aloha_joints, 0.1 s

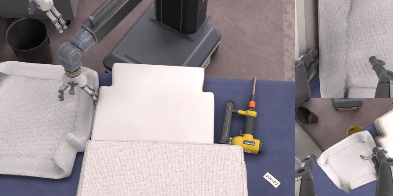R joints -8 107 223 0 -107 -82, 659 -81 295, 0 0 -100, 0 100 0, 126, tips 0 -75 146, 12 74 147, -12 74 147. L joints -8 84 265 -8 -76 128, 768 102 45, 17 11 -98, 48 -88 -2, 118, tips 0 68 146, 12 -67 146, -12 -67 146. Torso joints 621. Camera 1382 891 1709, -40 -29 -87, -55 83 -3
[-0.140, 1.475, 0.265, -0.140, -1.320, 2.233, 0.94, 0.000, 0.068, 0.146, 0.012, -0.067, 0.146, -0.012, -0.067, 0.146, -0.145, 1.871, 0.223, 0.000, -1.872, -1.426, 1.00, 0.000, -0.075, 0.146, 0.012, 0.074, 0.147, -0.012, 0.074, 0.147, 0.621]

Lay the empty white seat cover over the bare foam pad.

[-0.140, 1.441, 0.268, -0.142, -1.288, 2.246, 0.94, 0.000, 0.068, 0.146, 0.012, -0.067, 0.146, -0.012, -0.067, 0.146, -0.145, 1.871, 0.223, 0.000, -1.872, -1.426, 1.00, 0.000, -0.075, 0.146, 0.012, 0.074, 0.147, -0.012, 0.074, 0.147, 0.621]
